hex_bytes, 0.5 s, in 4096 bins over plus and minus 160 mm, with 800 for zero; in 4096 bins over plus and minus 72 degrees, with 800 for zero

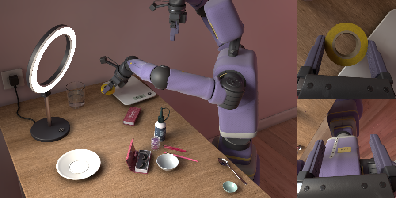R 125 538 1339, 0 100 0, 26 0 97, 68. L -143 788 1326, -58 78 24, 38 0 93, 61. Camera 859, 2 54 84, 100 -4 0

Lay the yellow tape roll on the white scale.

7FC80C7FF800800800000694CC672E7827F989D301
